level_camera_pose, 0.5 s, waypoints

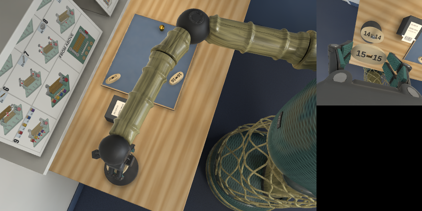R -130 1047 145, -2 100 -1, 35 1 94, 90. Base. Camera 1369, 0 95 32, 100 0 0
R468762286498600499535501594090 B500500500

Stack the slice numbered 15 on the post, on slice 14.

R457764289499600499535501594078
